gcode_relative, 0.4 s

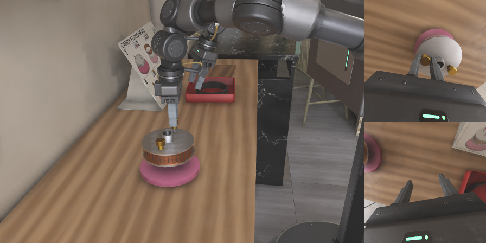R 527 -166 149, 34 7 -94, 20 -98 0, 66. L 613 87 137, 0 0 -100, 15 99 0, 24. Base. Camera 629 941 562, -4 -89 -45, -100 7 -5

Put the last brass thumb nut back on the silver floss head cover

T2 G91 G1 X-0.4 Y0.5 Z-6.8 A0.0 B0.0 C0.0 S0.3
